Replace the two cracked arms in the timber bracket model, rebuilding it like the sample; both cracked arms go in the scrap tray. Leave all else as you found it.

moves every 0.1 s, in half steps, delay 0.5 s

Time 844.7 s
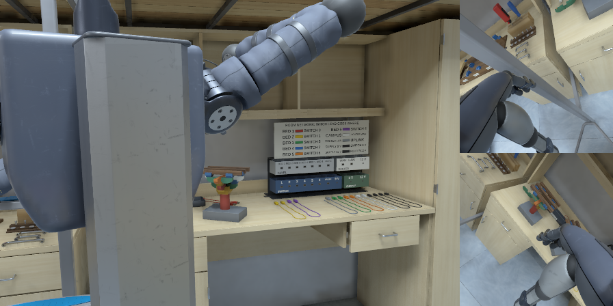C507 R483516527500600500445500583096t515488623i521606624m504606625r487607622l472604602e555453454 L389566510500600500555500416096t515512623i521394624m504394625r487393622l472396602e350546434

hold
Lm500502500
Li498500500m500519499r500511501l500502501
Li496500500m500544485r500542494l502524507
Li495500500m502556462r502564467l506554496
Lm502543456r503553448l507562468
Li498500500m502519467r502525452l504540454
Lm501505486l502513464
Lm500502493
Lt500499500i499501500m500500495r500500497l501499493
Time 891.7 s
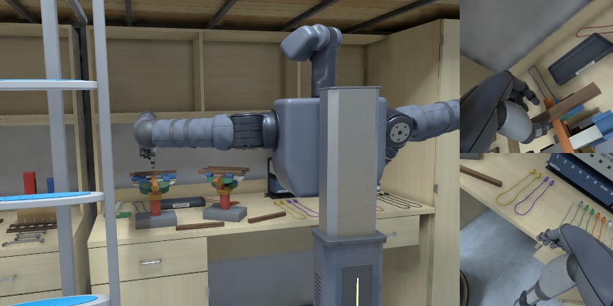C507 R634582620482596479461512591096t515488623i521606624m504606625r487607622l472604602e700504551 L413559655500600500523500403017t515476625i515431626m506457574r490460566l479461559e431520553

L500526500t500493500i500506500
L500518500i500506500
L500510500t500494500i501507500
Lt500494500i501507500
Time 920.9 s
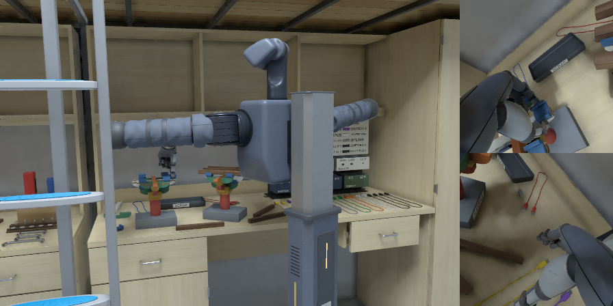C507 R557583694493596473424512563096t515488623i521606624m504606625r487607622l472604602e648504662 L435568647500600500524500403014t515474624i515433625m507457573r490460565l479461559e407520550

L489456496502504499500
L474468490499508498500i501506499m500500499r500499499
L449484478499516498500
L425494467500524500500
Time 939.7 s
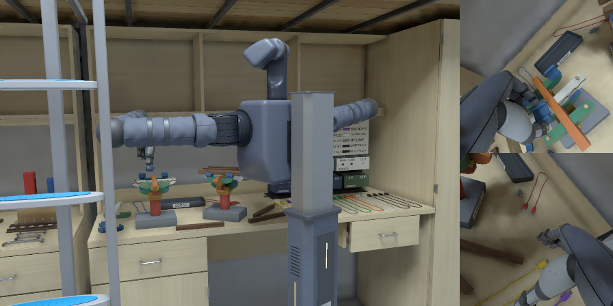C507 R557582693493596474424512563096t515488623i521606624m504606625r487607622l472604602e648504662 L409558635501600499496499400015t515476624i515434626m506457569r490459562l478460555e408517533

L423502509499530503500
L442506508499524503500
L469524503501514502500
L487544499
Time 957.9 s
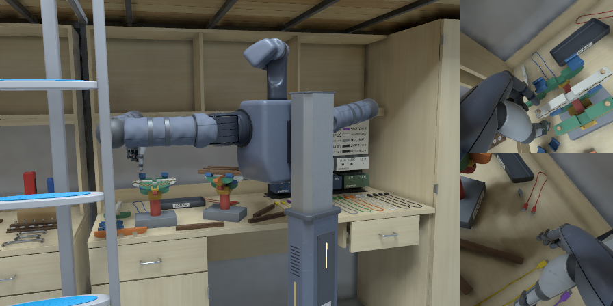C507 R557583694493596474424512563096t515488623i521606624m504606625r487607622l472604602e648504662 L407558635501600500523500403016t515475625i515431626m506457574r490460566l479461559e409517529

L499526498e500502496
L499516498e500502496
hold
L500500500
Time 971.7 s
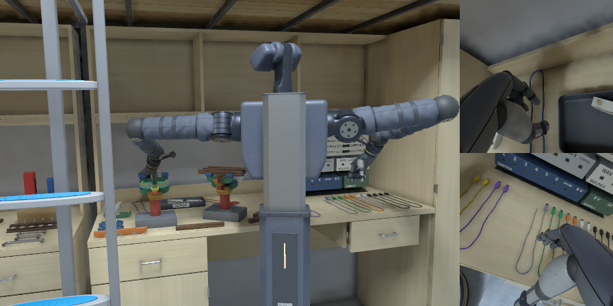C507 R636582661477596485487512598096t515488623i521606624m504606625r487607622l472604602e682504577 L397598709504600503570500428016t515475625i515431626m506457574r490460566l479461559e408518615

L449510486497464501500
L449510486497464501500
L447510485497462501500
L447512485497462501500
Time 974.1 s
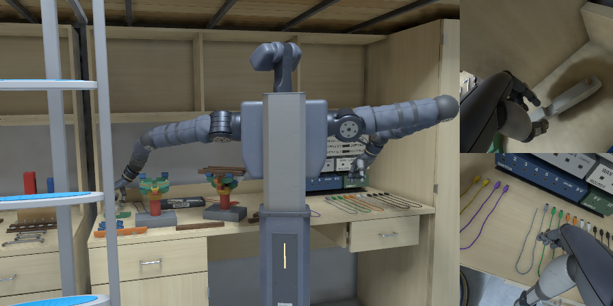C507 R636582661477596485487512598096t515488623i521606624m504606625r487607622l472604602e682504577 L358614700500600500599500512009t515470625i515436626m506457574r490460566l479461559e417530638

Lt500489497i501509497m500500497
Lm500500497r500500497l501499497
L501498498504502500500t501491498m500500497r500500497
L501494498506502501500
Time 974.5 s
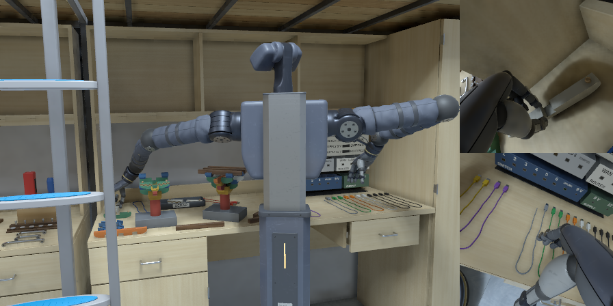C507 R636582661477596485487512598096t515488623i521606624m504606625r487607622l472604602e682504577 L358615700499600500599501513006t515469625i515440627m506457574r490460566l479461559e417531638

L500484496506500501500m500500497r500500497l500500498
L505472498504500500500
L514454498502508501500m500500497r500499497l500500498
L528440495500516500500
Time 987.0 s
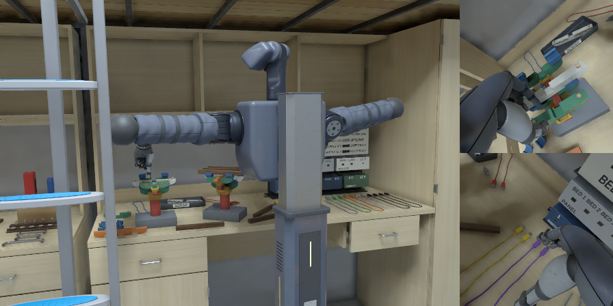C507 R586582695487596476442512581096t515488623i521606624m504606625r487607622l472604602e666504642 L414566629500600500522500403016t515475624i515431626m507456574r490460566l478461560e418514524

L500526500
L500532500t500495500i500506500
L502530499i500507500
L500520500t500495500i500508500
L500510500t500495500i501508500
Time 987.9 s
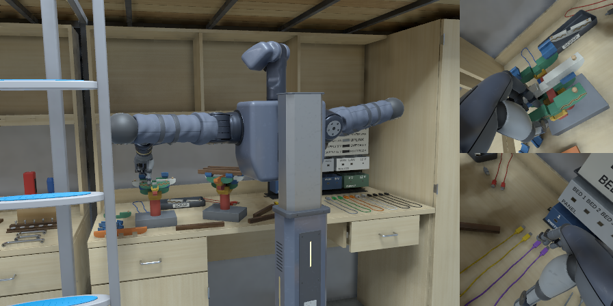C507 R586582695487596476442512581096t515488623i521606624m504606625r487607622l472604602e666504642 L414573629500600500522500403008t515471624i515437626m507456574r490460566l478461560e418514525

Lt501489497i502510497
Lm500500497r500500497
Lt501491498m500500497r500500497l500500497
Lm500500497
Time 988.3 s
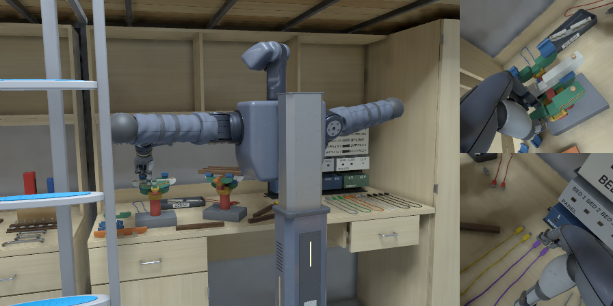C507 R586582695487596476442512581096t515488623i521606624m504606625r487607622l472604602e666504642 L414573629500600500522500403007t515470625i516441626m507456574r490460566l479461560e418514525

Li501511497m500500497r500500497
L500498500500500497500m500500497r500500497l501499498
L499496498502500493500
L497486500502500493500m500500497r500499498l500499498
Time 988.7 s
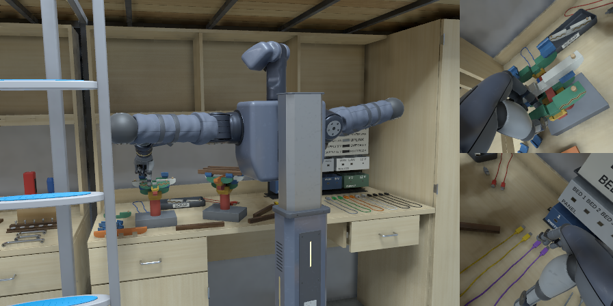C507 R586582695487596476442512581096t515488623i521606624m504606625r487607622l472604602e666504642 L414573629500600500522500403005t515469624i516440626m507456570r490460562l479461556e418514525

L499474498
L500456500
L500444500m500499499r500498499l500499500
L500438500e500508500
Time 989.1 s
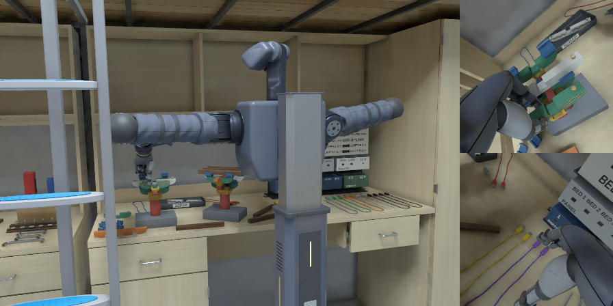C507 R586582695487596476442512581096t515488623i521606624m504606625r487607622l472604602e666504642 L414573629502600500522500403006t515469625i516441626m507456566r490460559l479460553e418514525

L500442503499500498500e495510507
L501462517
L501484537496500498500
L501496563493500498500
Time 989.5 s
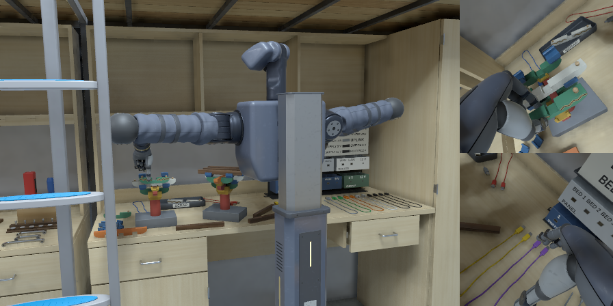C507 R586582695487596476442512581096t515488623i521606624m504606625r487607622l472604602e666504642 L414565628504600501522500403006t515469625i516441626m507456564r490459558l478459552e419514524

L500500584492500499500
L501500598490500497500
L503500607489500499500
L502500610489500499500
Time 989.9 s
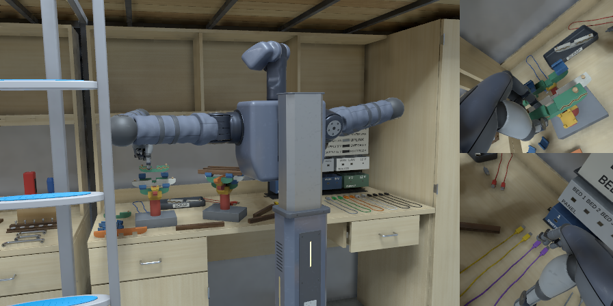C507 R586582695487596476442512581096t515488623i521606624m504606625r487607622l472604602e666504642 L414556632505600500522499403006t515469625i516441626m507455564r490457557l478459552e415515529

L502500610490500497500
L501500606490500497500e489502623
L502500600492500499500e499496612
L502504584493500501500
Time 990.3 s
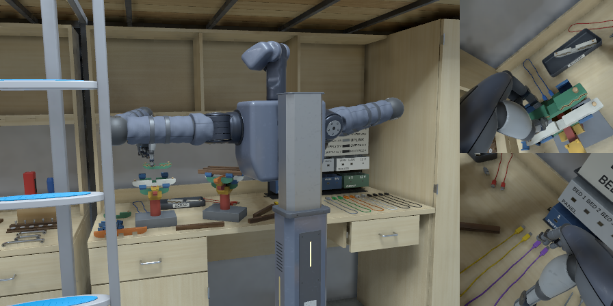C507 R586582695487596476442512581096t515488623i521606624m504606625r487607622l472604602e666504642 L414556652506599492522491403006t515469625i516441626m507455564r490457557l478459552e404517553

L503514572494500499500
L502534567494500499500
L501558566494498499500
L500578561494498499500
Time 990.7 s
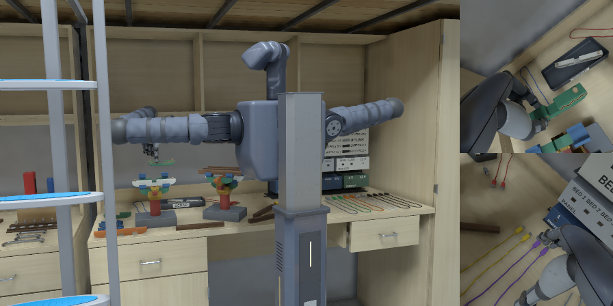C507 R586582695487596476442512581096t515488623i521606624m504606625r487607622l472604602e666504642 L414556674509598484522483404006t515469625i516441626m507455564r490457557l478459552e402518580

L500590556496500498500
L501594553497500500500e523530553
L501596550497500500500e528532555
L501594550497500500500e533536558
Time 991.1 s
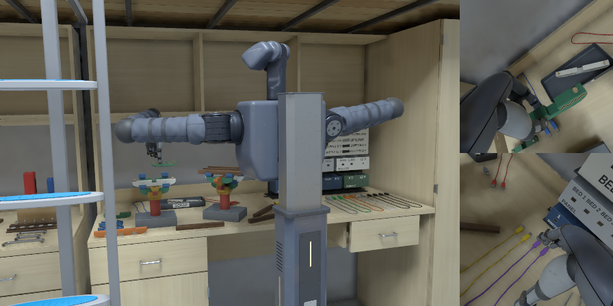C507 R586582695487596476442512581096t515488623i521606624m504606625r487607622l472604602e666504642 L415561688509597480522478405006t515469625i516441626m507455564r490457557l478459552e404519593

L501592547497500500500e537538557
L499580541497500500500
L500566533497500500500
L500544520
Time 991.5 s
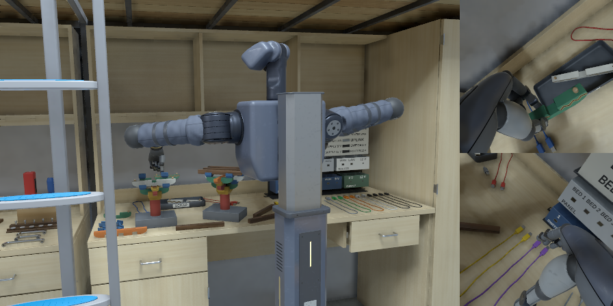C507 R586582695487596476442512581096t515488623i521606624m504606625r487607622l472604602e666504642 L415580700511596476522474406006t515469625i516441626m507455564r490457557l478459552e409525607

L500528510
hold
L500504500
hold
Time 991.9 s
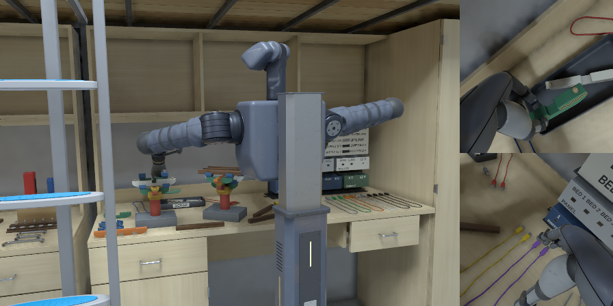C507 R586582696487596476442512581096t515488623i521606624m504606625r487607622l472604602e666504642 L415600710512595472521470407006t515469625i516441626m507455564r490457557l478459552e419534622

hold
L496504498503500500500
L495510497504500499500
L495522497507500499500
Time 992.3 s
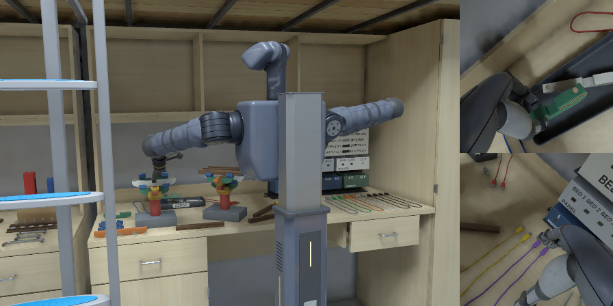C507 R586582695487596476442512581096t515488623i521606624m504606625r487607622l472604602e666504642 L415604711511595472521470407006t515469625i516441626m507455564r490457557l478459552e421536624

L495530497507500499500
L496534498504500499500
L497530500t500493499i501507498
L500524500t500498499i500502499
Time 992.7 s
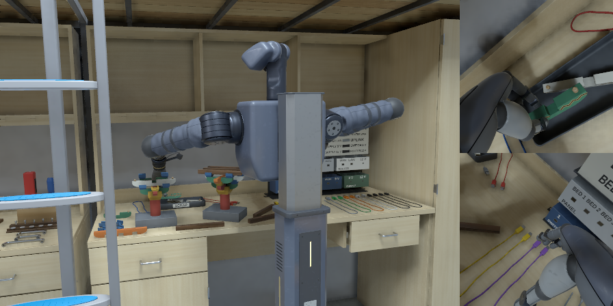C507 R586582695487596476442512581096t515488623i521606624m504606625r487607622l472604602e666504642 L415605711511596474521472406006t515469625i516441626m507455564r490457557l478459552e420537622

L500516500t500501500i500499500
L500506500t500502500i500498500
Lt500503500i500497500
Lt500504500i499496500
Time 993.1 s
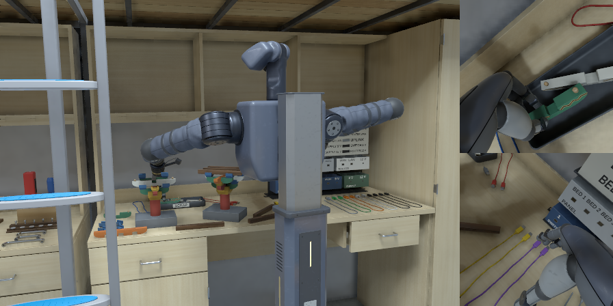C507 R586582695487596476442512581096t515488623i521606624m504606625r487607622l472604602e666504642 L414612711512597477521475406006t515470625i516441626m507455564r490457557l478459552e421540621

Lt500505499i499493499m500499503r500502503l500502502
Lt500502499i499495499m500501507r500502504l500501504
L500500500t500498500m499501505r500503504
Lr500501505l500500503
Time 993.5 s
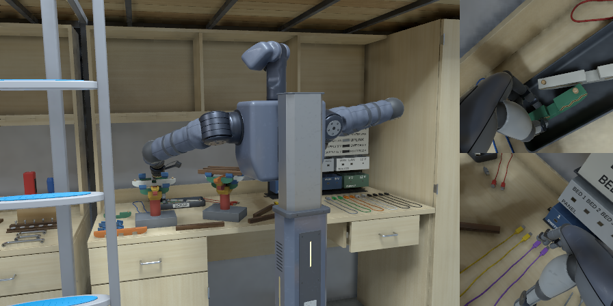C507 R586582695487596476442512581096t515488623i521606624m504606625r487607622l472604602e666504642 L414614711512597477521475406010t515472625i516439626m507455564r490457557l478459552e421541622

L500492500i500501500m500500502
L500482500m500500502r500499504l500500502
L500470500m500500502r500500502
L498460497502500499500t500502500i500498500m500500502r500500501l501501502
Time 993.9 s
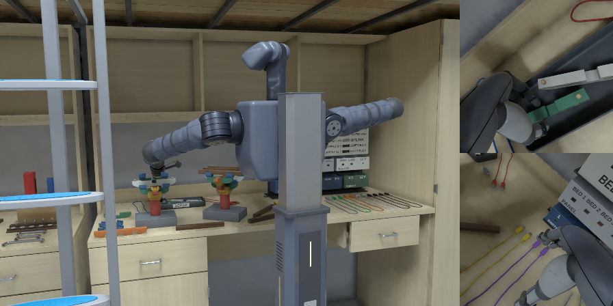C507 R586582695487596476442512581096t515488623i521606624m504606625r487607622l472604602e666504642 L414614711512597477521475406016t515475624i515433625m507456569r490460561l478460556e421541622

L485448487m500500502
L469440473503500498500m500500502e466466460
L451434457508500497500t500501500m500500502
L437436445509498495500
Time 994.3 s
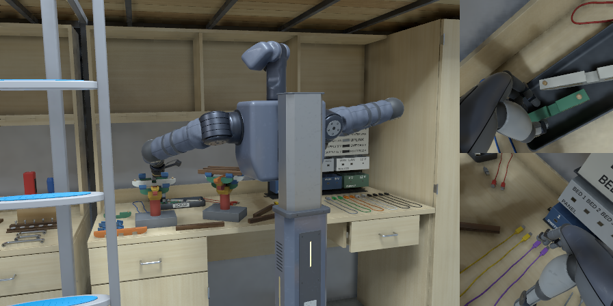C507 R586582695487596476442512580096t515488623i521606624m504606625r487607622l472604602e666504642 L414611711512597477521475405013t515473625i515433625m506456571r490460566l478460558e420540621

L429440439511498494500
L425446437511500494500
L423458434511500494500
L420470430513498495500
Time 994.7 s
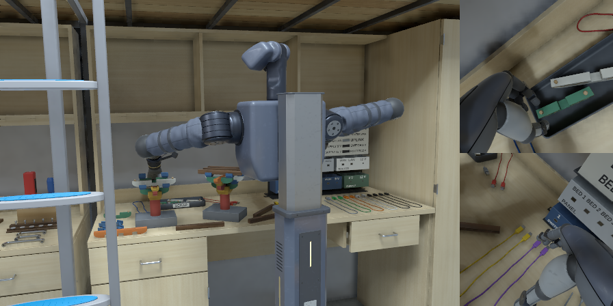C507 R586583696487596476442512580096t515488623i521606624m504606625r487607622l472604602e666504642 L408598706513597480521478405016t515475625i515431625m506456573r491460566l479461559e413534613

L416484428513498495500
L416498428512498493500e488494443
L420520430512498493500
L424542435512498496500
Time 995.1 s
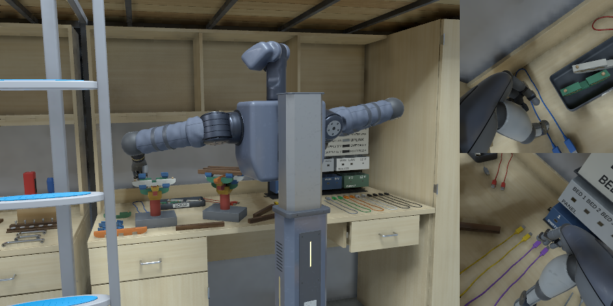C507 R586582695487596476442512580096t515488623i521606624m504606625r487607622l472604602e666504642 L392587692517598489521485403016t515475625i515431625m507456574r491460566l479461559e406531597

L433562443509498495500
L443574453508498497500
L461574467506500498500
L477564480
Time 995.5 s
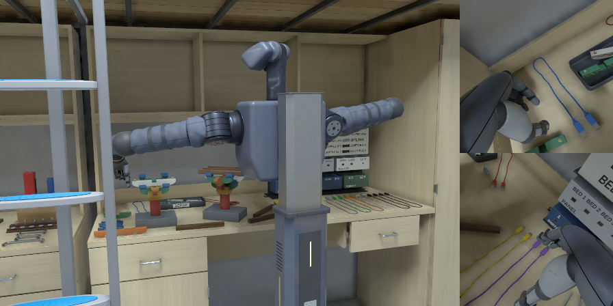C507 R586582695487596476442512581096t515488623i521606624m504606625r487607622l472604602e666504642 L377585679521598497522493403016t515475625i515431625m507456574r491460566l479461559e404530586

L491546492
L498530497
L500514500
hold
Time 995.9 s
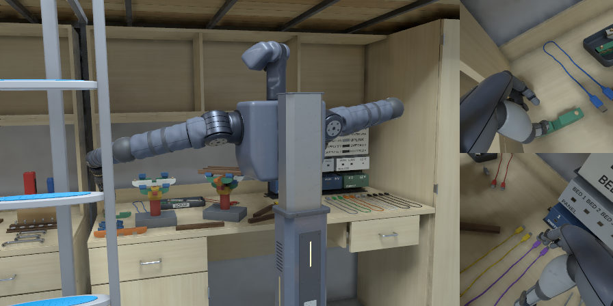C507 R586582695487596476442512581096t515488623i521606624m504606625r487607622l472604602e666504642 L363601668524597505523499403016t515475625i515431625m507456574r491460566l479461559e405537583

hold
hold
hold
L499506498502498499500
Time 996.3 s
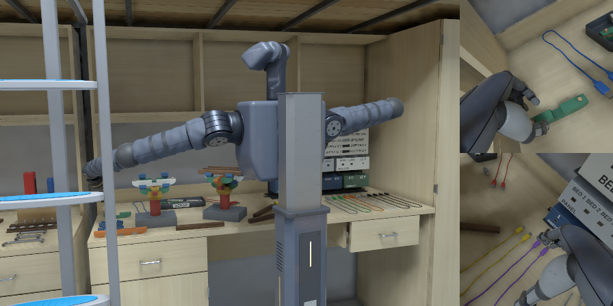C507 R586582695487596476442512581096t515488623i521606624m504606625r487607622l472604602e666504642 L361608666524597505523499403016t515475625i515431625m507456574r491460566l479461559e406541585

L499514498
L500526500
L500532500501500502500t500495500i500504500
L500528500t500494500i500505500
L500518500i500505500
L500510500t500495500i501506500
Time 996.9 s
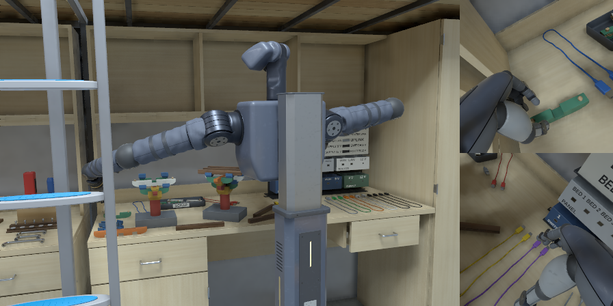C507 R586582695487596476442512581096t515488623i521606624m504606625r487607622l472604602e666504642 L361609666525597506524500403016t515475625i515431625m507456574r491460566l479461559e406541586

Lt500495500i501506500
Lt500495500i501506500
Lt500497499i500503499
Lt501493497i501507497m500500498r500499498l500500498
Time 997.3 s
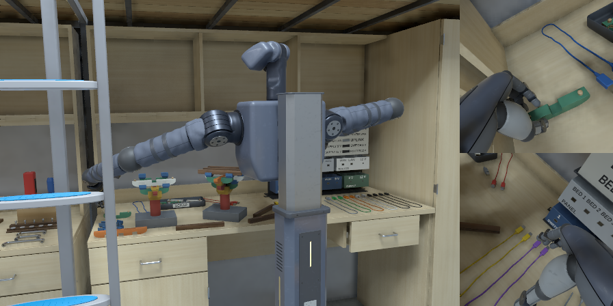C507 R586582695487596476442512581096t515488623i521606624m504606625r487607622l472604602e666504642 L361615666524597507524501403010t515470625i515435626m507456574r491460566l479461559e407544588

Lt501492497i501508497m500500497r500500497
Lt500490497i501510497l501500497
L500498500501500494500i501509498m500500497r500500497
L499494498501500492500m500500497r500500497l501499498
L498482501t501491498m500500497l500500498
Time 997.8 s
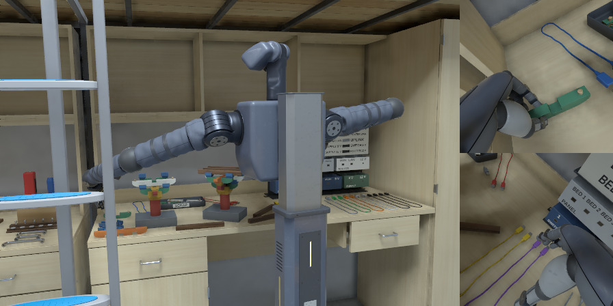C507 R586582695487596476442512581096t515488623i521606624m504606625r487607622l472604602e666504642 L361615666524597507524501403005t515468625i516438626m507456574r491460566l479461559e408545589

L500468503500500497500m500500497r499500497l500500498
L500444500
L502424499m500500497r500499497l500499498e482458464
L500406497e480450462
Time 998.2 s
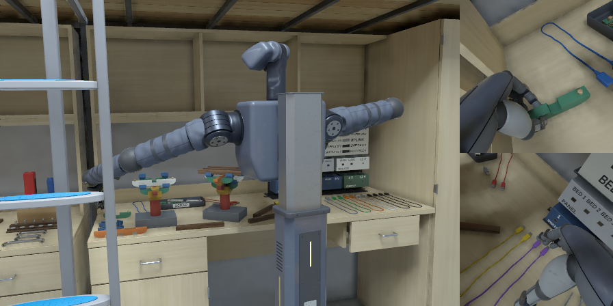C507 R586582695487596476442512581096t515488623i521606624m504606625r487607622l472604602e666504642 L361615666525597507524500403005t515467624i515439625m507456571r491460563l479461556e408545589

L500396500m500500497r500499498e487452467
L500390500m500500497r499499499l500499499e487454477
L500390500
L500392500
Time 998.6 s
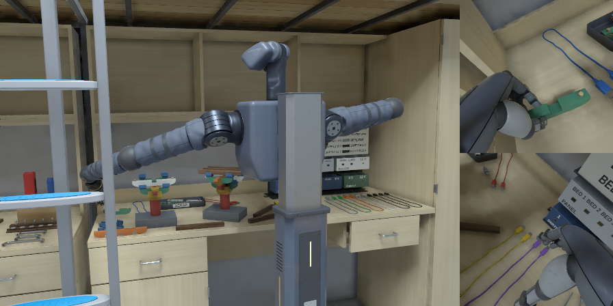C507 R586582695487596476442512580096t515488623i521606624m504606625r487607622l472604602e666504642 L361606666528596507524500403005t515467625i515439626m507456567r490460559l479461554e406540586

L500394500502500499500m500499500r500498499l500499499
L500404500
L502420499
L506444498
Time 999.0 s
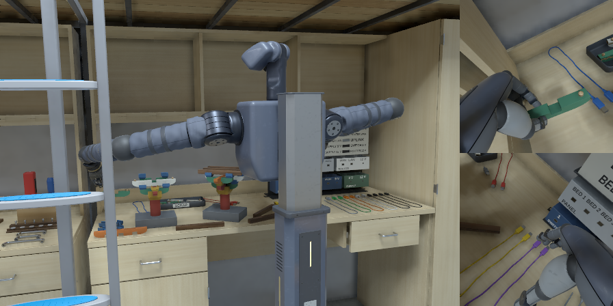C507 R586582695487596476442512580096t515488623i521606624m504606625r487607622l472604602e666504642 L361584666528596507524500403005t515467625i515439626m507456564r490459557l479459552e403530580

L513466490
L530484477503500500500
L546494461507500502500
L565500447508500501500
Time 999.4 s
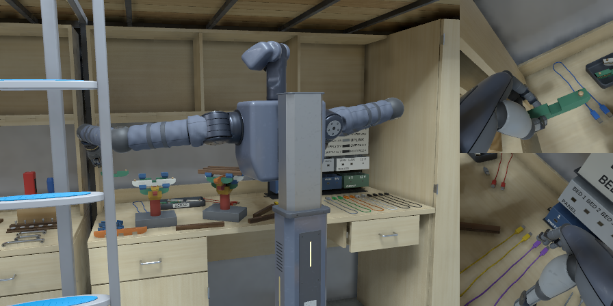C507 R586582695487596476442512581096t515488623i521606624m504606625r487607622l472604602e666504642 L361565666528596508524501403005t515467625i515439626m507455563r490457556l478458551e402525579

L579500438510500503500
L588498434511500501500
L589498433510502500500
L589500433510502500500e541462400
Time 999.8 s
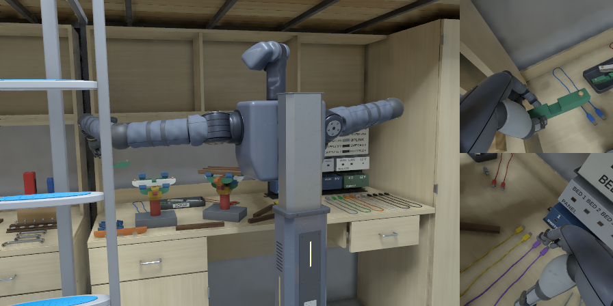C507 R586583696487596476442512580096t515488623i521606624m504606625r487607622l472604602e666504642 L365556663528596509524502403005t515467625i515439626m507455563r490457556l478458551e402522569

L588502434510500500500e549464406
L585500433511500501500e555466411
L584502435510502503500
L575500444508502501500
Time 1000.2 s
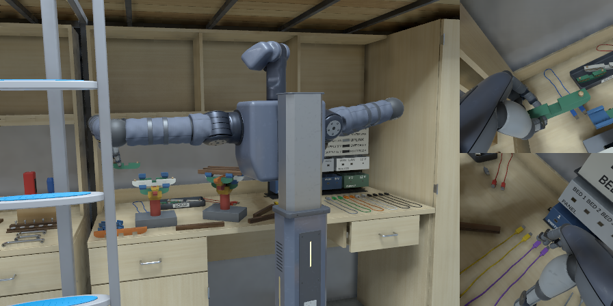C507 R586582695487596476442512580096t515488623i521606624m504606625r487607622l472604602e666504642 L380556652525596515524509403005t515467625i515439626m507455563r490457556l478458551e405517549

L563502454507500499500
L539510469
L522520483
L508538494
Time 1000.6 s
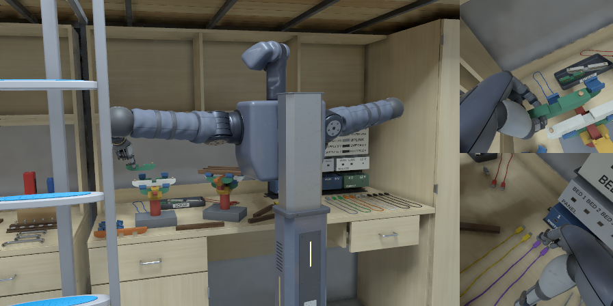C507 R586582695487596476442512580096t515488623i521606624m504606625r487607622l472604602e666504642 L398556638524595522524516404005t515467625i515439626m507455563r490457556l478458551e416508529

L502550499
L500544500
L500528500
L499514498
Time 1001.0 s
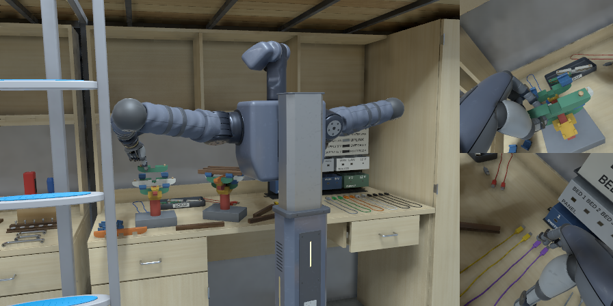C507 R586582695487596476442512580096t515488623i521606624m504606625r487607622l472604602e666504642 L412558627523593527523522405005t515467625i515439626m507455563r490457556l478458551e427504516

hold
hold
hold
L500510500504498499500t502491497
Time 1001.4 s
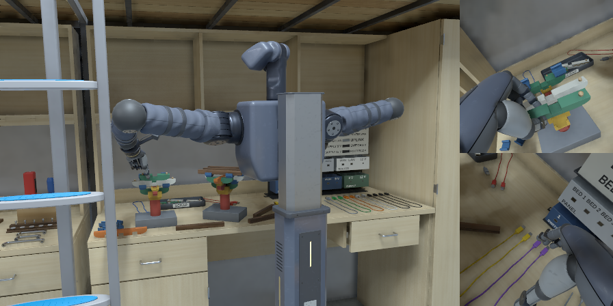C507 R586582695487596476442512581096t515488623i521606624m504606625r487607622l472604602e666504642 L413567627524593527523521405005t515467625i515439626m507455563r490457556l478458551e425505517

L498520501508494497500
L499522498
L499516498
L502508499502500499500
